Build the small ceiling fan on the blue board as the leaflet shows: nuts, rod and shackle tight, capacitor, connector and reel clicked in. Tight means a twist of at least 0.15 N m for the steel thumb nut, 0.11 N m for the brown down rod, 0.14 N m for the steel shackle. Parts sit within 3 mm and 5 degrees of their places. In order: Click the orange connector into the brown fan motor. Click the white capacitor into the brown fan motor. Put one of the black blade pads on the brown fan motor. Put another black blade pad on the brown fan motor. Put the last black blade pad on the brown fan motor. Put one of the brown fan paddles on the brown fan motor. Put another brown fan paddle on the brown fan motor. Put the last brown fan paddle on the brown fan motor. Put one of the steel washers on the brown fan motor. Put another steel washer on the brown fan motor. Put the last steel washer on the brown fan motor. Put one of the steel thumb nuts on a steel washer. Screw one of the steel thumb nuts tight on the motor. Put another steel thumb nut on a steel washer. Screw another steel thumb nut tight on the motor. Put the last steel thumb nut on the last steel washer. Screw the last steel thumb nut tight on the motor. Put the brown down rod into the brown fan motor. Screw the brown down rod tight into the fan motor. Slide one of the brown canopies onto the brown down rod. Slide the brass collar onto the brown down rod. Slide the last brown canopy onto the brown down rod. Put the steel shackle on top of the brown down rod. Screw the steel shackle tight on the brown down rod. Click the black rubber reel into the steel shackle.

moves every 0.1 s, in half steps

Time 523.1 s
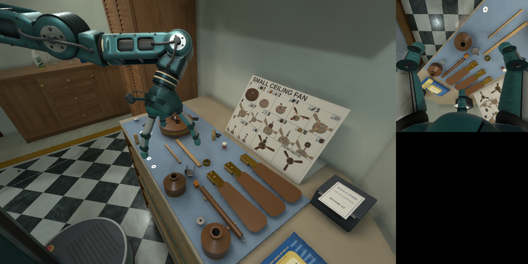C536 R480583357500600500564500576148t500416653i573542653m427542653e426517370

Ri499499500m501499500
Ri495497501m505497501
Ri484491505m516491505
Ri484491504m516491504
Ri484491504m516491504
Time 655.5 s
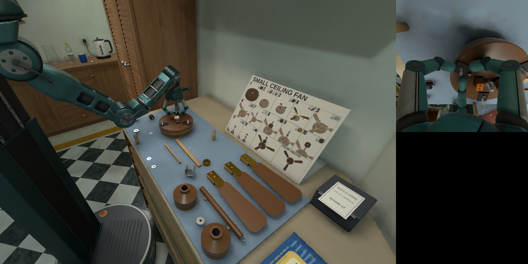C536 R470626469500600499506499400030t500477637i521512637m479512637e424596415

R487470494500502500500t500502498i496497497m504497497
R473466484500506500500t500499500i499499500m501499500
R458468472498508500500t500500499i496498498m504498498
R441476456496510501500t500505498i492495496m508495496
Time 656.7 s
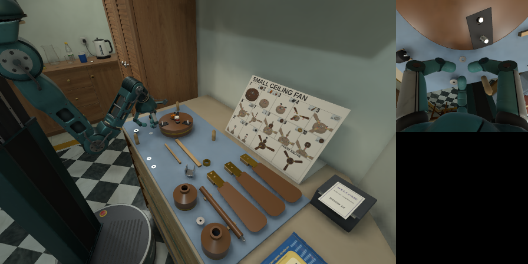C536 R439631443499600499473499404026t500478636i518511636m482511636e397614395

R497532494501508496500
R500516498
R500506500
hold
R500500500
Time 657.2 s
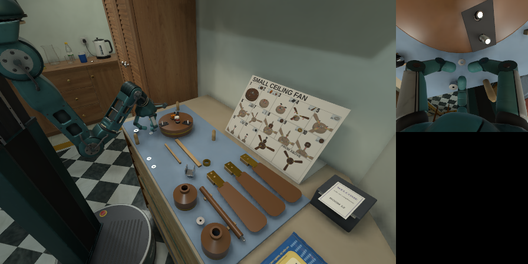C536 R439634443500600500471500404026t500478636i518511636m482511636e393615392

hold
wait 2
R500510500
R500522500
R500532500
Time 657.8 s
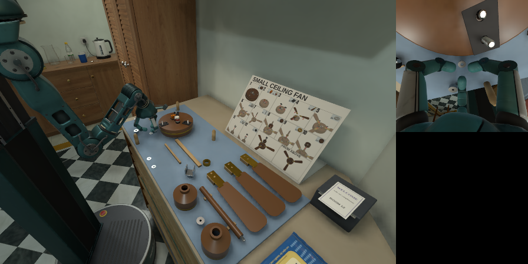C536 R439637443500600500471500404026t500478636i518511636m482511636e392615391

R500534500
R500524500502500500500
R500514500
hold
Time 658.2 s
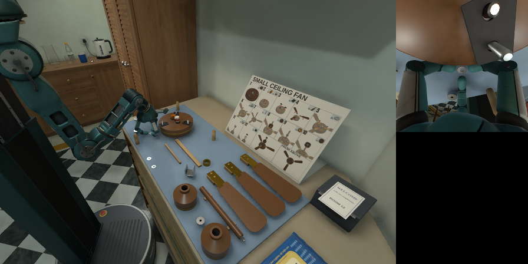C536 R439641443500600500471500404026t500478636i518511636m482511636e390616389

R500502500
hold
hold
Rt500506500i496498500m504498500
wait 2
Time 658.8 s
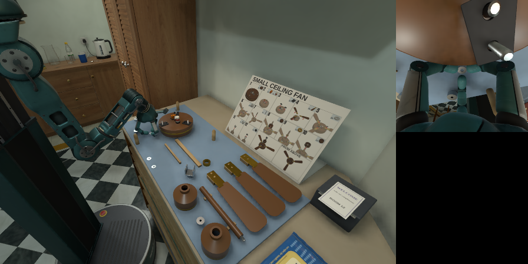C536 R439641443500600500471500404018t500484636i516509636m484509636e390616389

Rt500504500i496498500m504498500
Ri496498500m504498500
Rt500503500
Rt500504500i496498500m504498500
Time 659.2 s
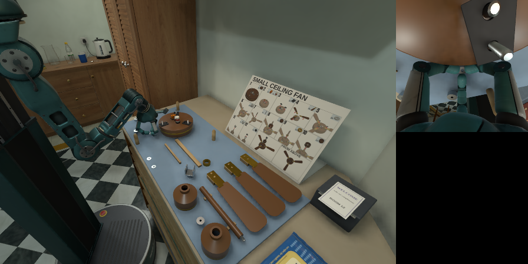C536 R439641443500600500471500404012t500486636i513507636m487507636e390616389

Rt500500499i499499499m501499499
Rt500502498i496498497m504498497
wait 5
R500500500
R500498500
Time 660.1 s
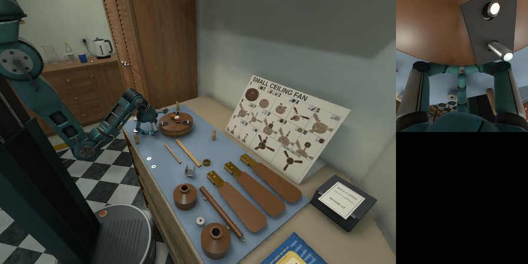C536 R439641443500600500471500404012t500486636i513507636m487507636e390616389

R500494500
R500488500
R500482500
R500474500
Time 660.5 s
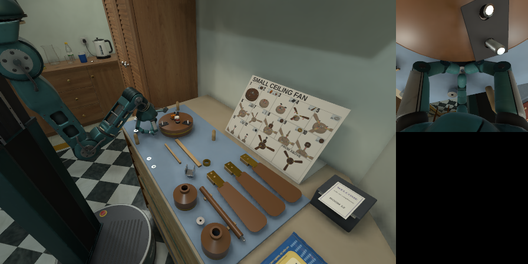C536 R439639443500600500471500404012t500486636i513507636m487507636e391616390

R500472500
R500474500
R500482500
hold
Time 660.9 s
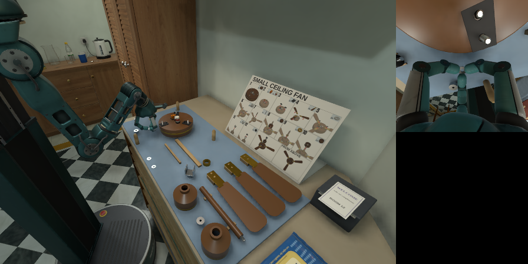C536 R439634443500600500471501404012t500486636i513507636m487507636e393615392

hold
hold
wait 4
R493502509498496502500
R485504520496492503500
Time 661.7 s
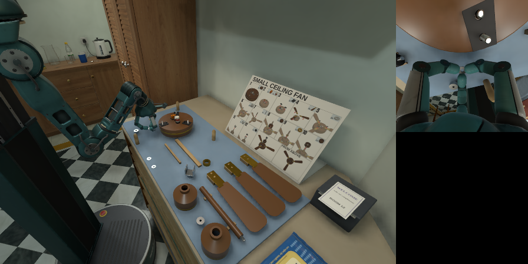C536 R439634443500600500471500404012t500486636i513507636m487507636e393615392

R479508539496488503500
R475512552498484502500
R476518556500482500500
R481524551504484497500
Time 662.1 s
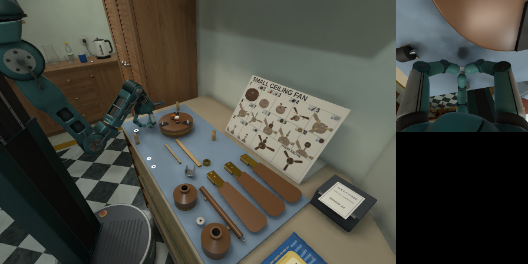C536 R434636452498600498481498402012t500486636i513507636m487507636e394614396

R489526536504488497500
R495522519504494499500
R499514506
R500510500
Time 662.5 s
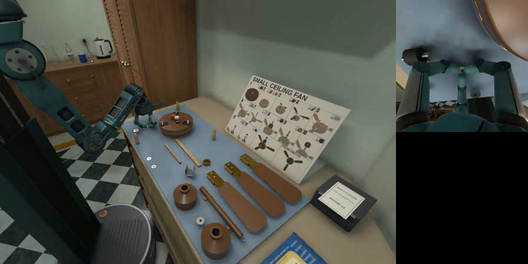C536 R432641459500600500488500401012t500486636i513507636m487507636e393614397

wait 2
Rt500502499i497498498m503498498
Rt500501499i499499499m501499499
Rt500499500i501500500m499500500
Rt500498500i501501500m499501500
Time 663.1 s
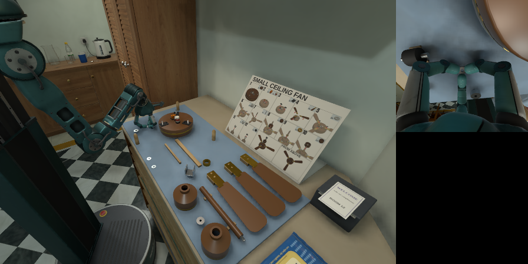C536 R432642459500600500488500401012t500486636i513507636m487507636e393615396

Rt500497500i502501500m498501500
Rt500497501i503502501m497502501
Rt500493501i506504501m494503501
Rt500493501i507504501m493504501
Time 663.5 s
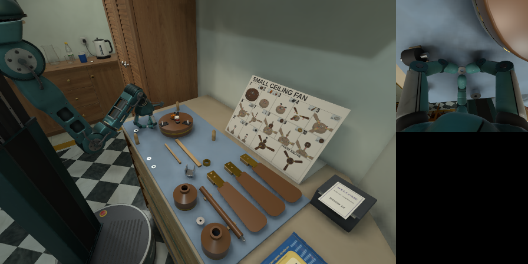C536 R432642459500600500488500401017t500483636i515508635m485509636e393615396

Rt500493501i506504501m493504501
Rt500495501i505503501
hold
Ri503502502m498501502
Rt500500501i501501501m499501501
Rt500503499i497498499m503499499
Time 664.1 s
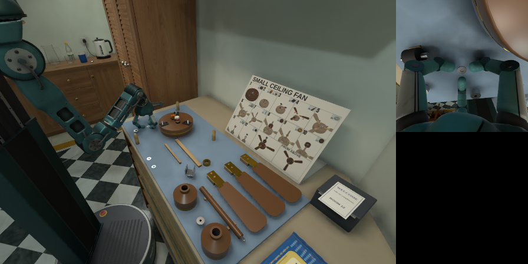C536 R432642459500600500488500401030t500477636i520512636m480512636e393615396

Rt500505499i496498498m504498498
R500502500
R500494500
R500486500i498499500m502499500
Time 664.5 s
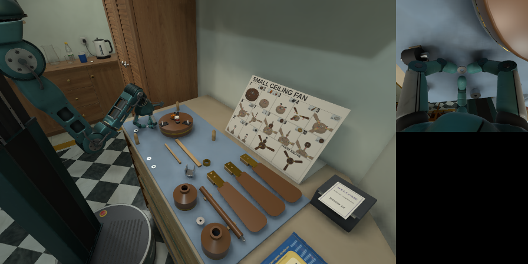C536 R432641459500600500488500401021t500481635i517510634m483510634e393615396

R500476500t500497501i502501502m498501502
R500470500
R500472500t500498501i502501502
R500480500
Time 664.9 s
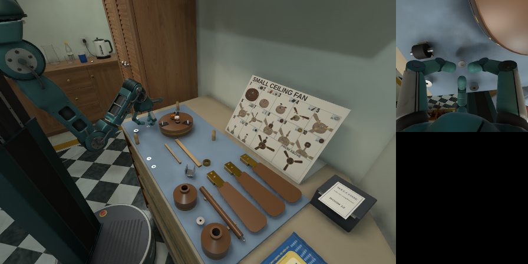C536 R432635459500600500488500401026t500479636i518511636m482511636e395614398

R500490500
R500496500
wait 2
Rt500494504i498499501m502499501
Ri503502502m497501502
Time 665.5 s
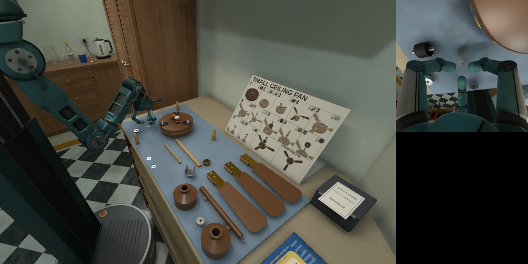C536 R432635459500600500488500401026t500479636i518511637m482511636e395614399

Rt500494503
Rt500496502i503502502m497502502
Ri503502502m498501502
Ri503502502
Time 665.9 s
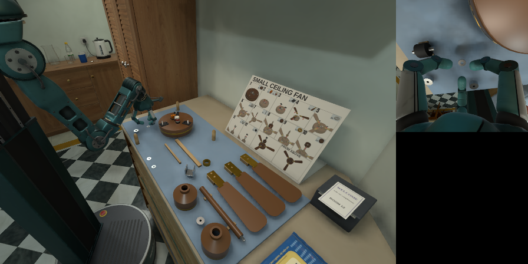C536 R432635459500600500488500401036t500471641i522513640m479512639e395614399

Ri504502501m498501501
Ri504502502m498501502
Ri504502501
Rt500500499i504502501
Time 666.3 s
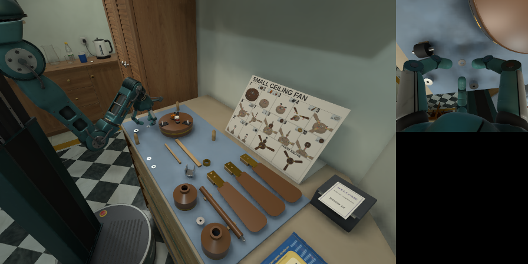C536 R432635459500600500488500401041t500470641i526515641m477513641e395614399

Ri504502501m499501501
Ri504502501m499501501
R500498498500498498500t500500502i508505504m496502504
R499488494497494494500
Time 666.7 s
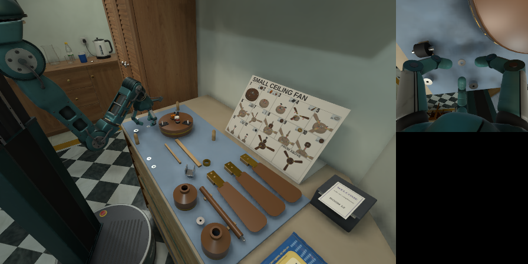C536 R432634459500600500489500401046t500470641i531518643m475514643e395614399

R500476488494490489500t500499502i506504503m496502504
R505458477491480477500t500499501i505503503m496502503
R511444464487470465500t500498502i505503503m496502503
R526438452483464454500t500497503i505503502m496502503
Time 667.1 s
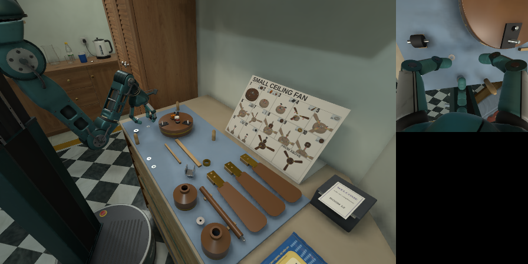C536 R435624452521598494505493400058t500469644i540523648m470518648e395613400

R543440445481458448500t500495505i505503502m496502503
R559450447478456447500t500494506i505503503m496502503
R572458449478456447500t500494505m496502503
R578464453477456449500t500493504i504502502m497502502
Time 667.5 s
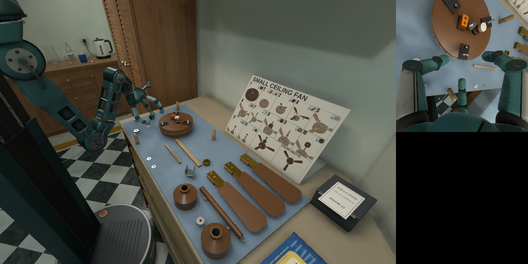C536 R449613441559580494530471409072t500461651i545526651m465520652e394614398

R578466455473454449500i505503502
R575468457467454452500
R573470459465454454500
R570472464464452457500
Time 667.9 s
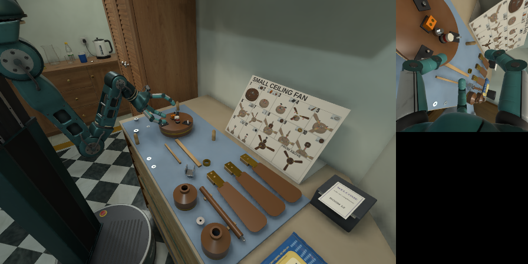C536 R466606432583555503543440433078t500457652i550529653m464521652e393615392

R566474468460452457500
R565476475458452460500
R563478477456450462500
R562484479455450464500
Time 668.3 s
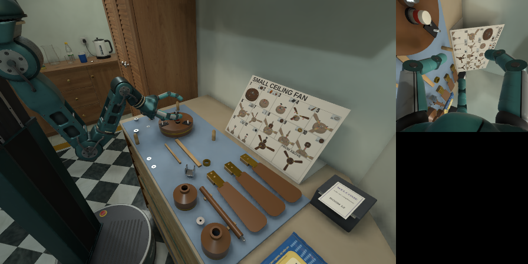C536 R480601427592533522539412471078t500457652i550529653m464521652e395615389

R560490479453450466500
R560498479451450471500
R557502478452450473500
R557512472450448477500
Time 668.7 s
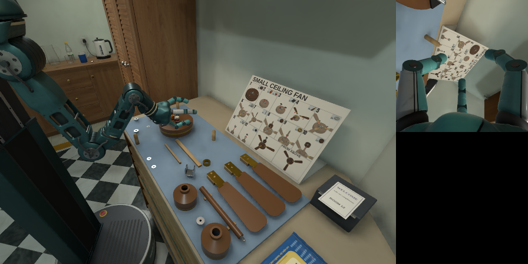C536 R492600423585526546521404516078t500457652i550529653m464521652e400614387

R556518466449448479500
R555522460449450481500
R554526452447450483500
R552530442448450487500
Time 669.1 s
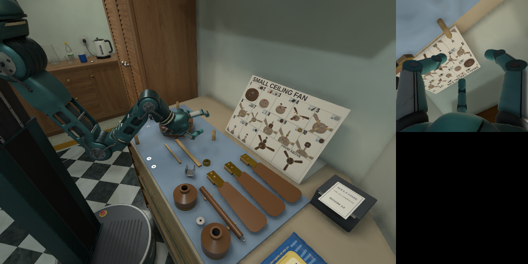C536 R504606413568537564495417555078t500457652i550529653m464521652e411611383

R549532434450450491500
R546532425451450493500
R543532417451452495500
R540530412451454495500
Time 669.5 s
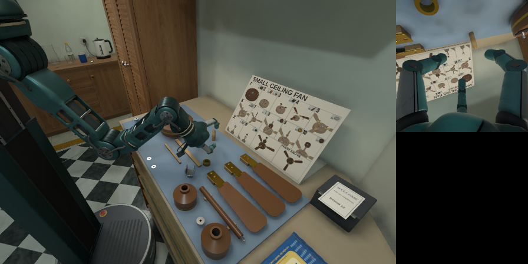C536 R513613397545559567467441574078t500457652i550529653m464521652e424605377

R537528408451454497500
R535526404451454499500
R532524400451454499500
R532522400449454499500
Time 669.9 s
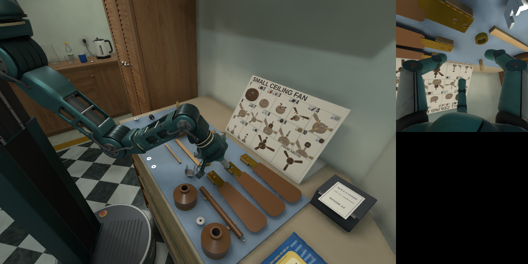C536 R519619378526578557443464574078t500457652i550529653m464521652e435596370

R535520402449454499500
R537518406447454499500
R540518413445454498500
R541516430447456497500
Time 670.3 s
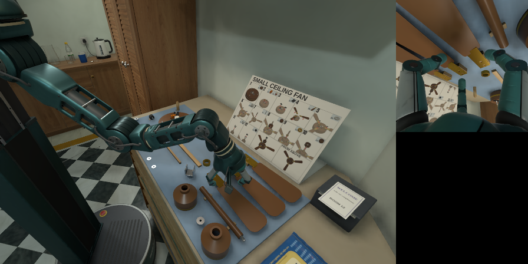C536 R528624355509596527417493556078t500457652i550529653m464521652e445585365

R539516446453462497500
R531512465465472497500
R520506481477482497500
R509502495488492498500
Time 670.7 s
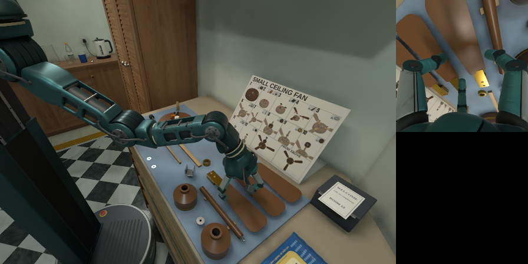C536 R533626347507600506408504540078t500457652i550529653m464521652e449580365

hold
R500502502500500498500
hold
R500500500
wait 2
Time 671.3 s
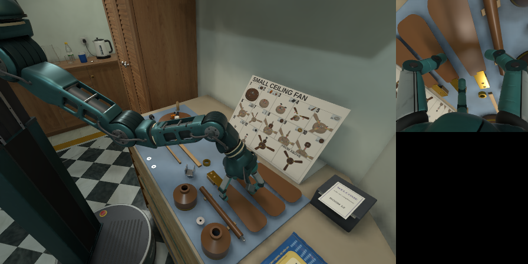C536 R533626348508600505408505539078t500457652i550529653m464521652e449580365

R498510500
R498520500502502498500
R498532500
R498538498
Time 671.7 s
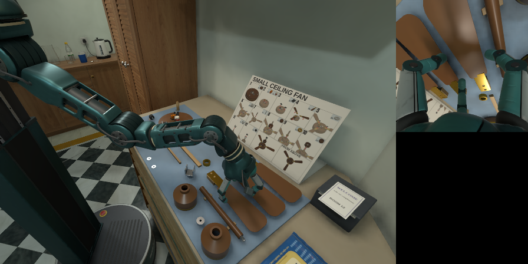C536 R533630348509599506409506540078t500457652i550529653m464521652e448581365

R498532498
R498518498
R498508498
hold
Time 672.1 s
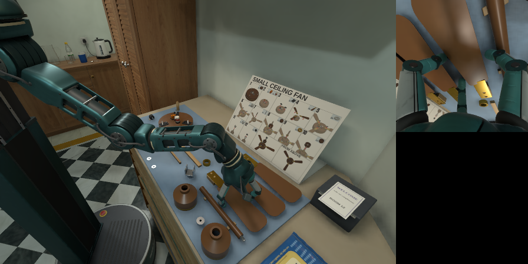C536 R533635347509599506409506540078t500457652i550529653m464521652e447582365

hold
hold
Ri493496500
hold
Ri493496500
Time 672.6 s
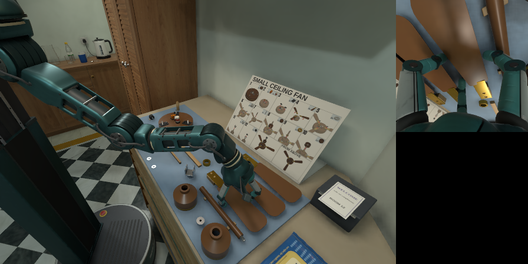C536 R533635347509599506409506540075t500457652i545526653m464521652e447583365

Ri495497500
Ri493496499
R500500500i493496499
Ri493496499
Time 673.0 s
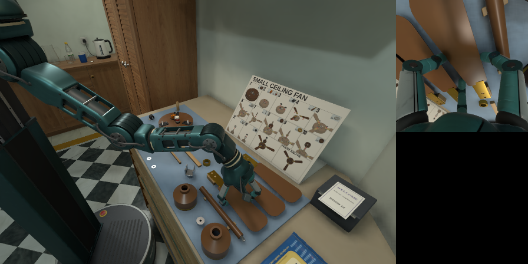C536 R533635347509599506409506540072t500457652i542524652m463521652e447583365

Rt500501500
Rm500500501
Rt500502500
hold
Rt500502500m502499500
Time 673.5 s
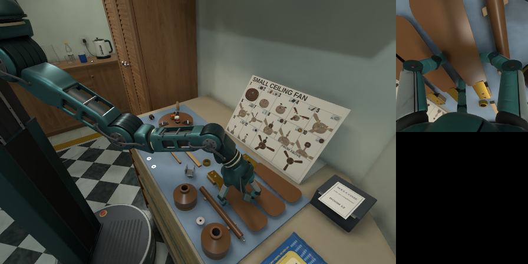C536 R533635347509599506409506540072t500457653i541524652m463522653e447583365

hold
R500498500
R500494500
R500488500
R500482500
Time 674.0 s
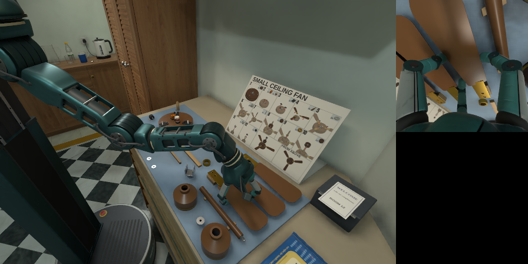C536 R532634347509599506409506540072t500458653i541524652m463521653e447583365

R500472500
R500466500
R500468500
R498476500
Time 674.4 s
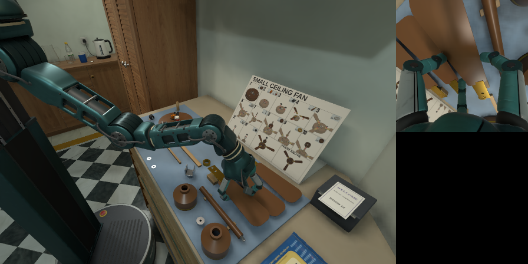C536 R532627347509599506409506540072t500458653i541524652m463521653e447582365

R500486500
hold
hold
R498500500
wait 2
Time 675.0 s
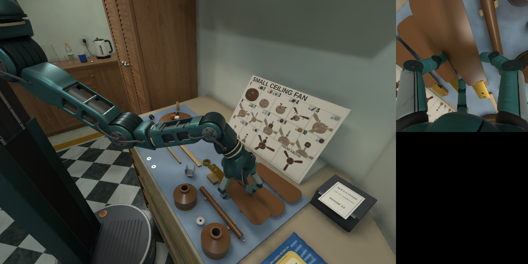C536 R532626347509599506409506540072t500458653i541524652m463521653e447582365

hold
R499492506506506499500
R496484517514512498500
R491472536524522499500
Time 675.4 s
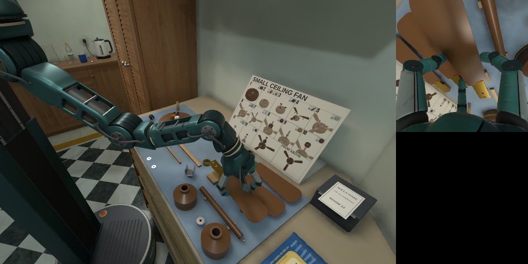C536 R532624350511599512411504546072t500458653i541524652m463521653e447582365

R486464557534530499500
R485460579542536498500
R483462595546538498500
R483466607546538499500
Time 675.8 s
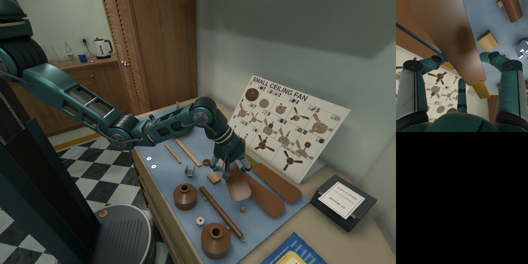C536 R529616368520590538427488567072t500458653i541524652m463521653e445586368

R483470611547538501500
R484472615547536501500
R482474616547536503500
R480474612546538508500
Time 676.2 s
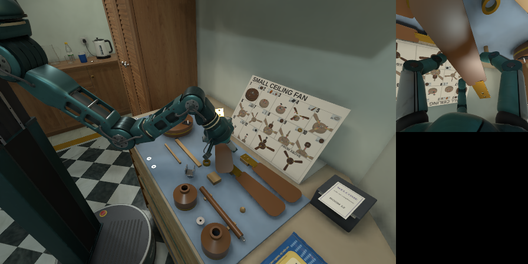C536 R526610393533574559448462576072t500458653i541524652m463521653e440592375

R479474610548538509500
R481474608548540511500
R482474604549542515500
R484474599549544519500
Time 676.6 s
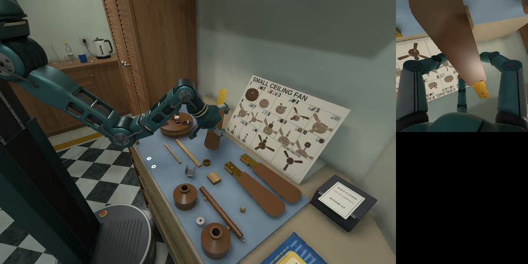C536 R522604416547555569476432570072t500457653i541524652m463521653e436596384

R487478595549546521500
R490482588550546525500
R491488582549548531500
R493492576545548536500
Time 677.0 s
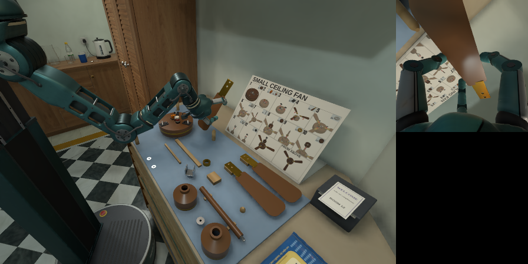C536 R520600435562541567513411543072t500457653i541524652m463521653e433597391

R494498574544548538500
R494504572540548543500
R492510570537550547500
R485516569532548552500
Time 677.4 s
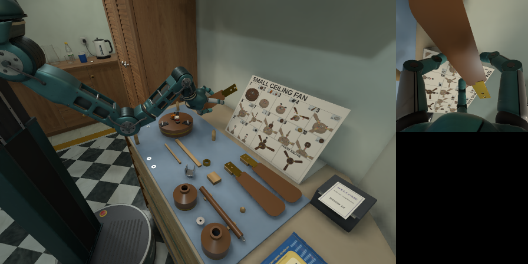C536 R519602450571545554551414505072t500457653i541524652m463521653e434595399

R477520568528546555500
R469520569522546555500
R459522568516544558500
R447520568511542561500
